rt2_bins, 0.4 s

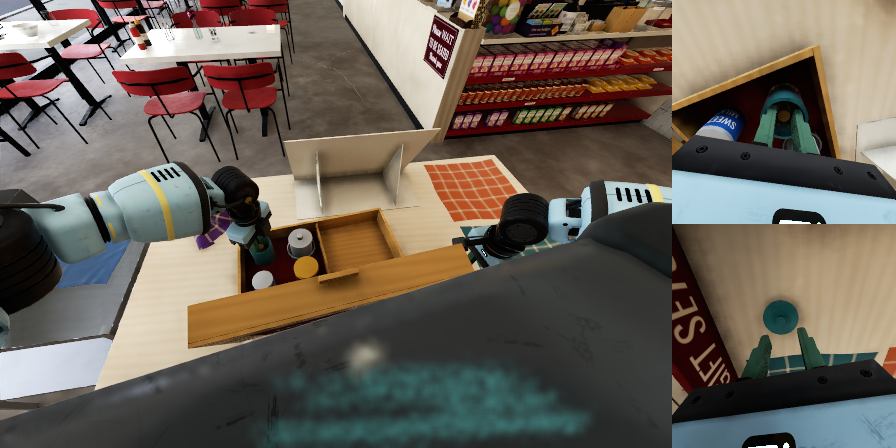R 270 -420 79, -1 0 -100, 100 -4 -1, 37. L 511 65 74, 1 1 -100, 80 -59 0, 22. Base. Head -17 52. Camera 105 -22 622, 59 -18 -78, -30 -96 0

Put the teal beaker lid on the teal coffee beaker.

0 128 128 128 128 128 128 168 128 128 151 128 128 128 205 128 128 128 128 128
